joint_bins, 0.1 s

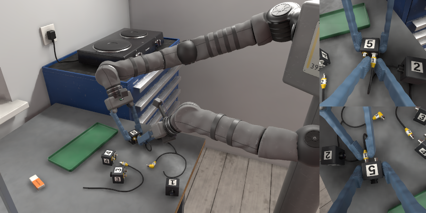R joints 56 44 -48 48 -123 117 -145, 582 -393 31, -11 57 -82, 98 19 0, 38. L joints 58 -15 -80 55 -143 46 -26, 561 -344 27, 32 -66 -68, -95 -19 -26, 9. Camera 885 348 628, -43 -75 -51, -87 50 -1

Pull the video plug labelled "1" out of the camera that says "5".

128 128 128 128 128 128 128 2 128 130 128 132 127 129 129 1
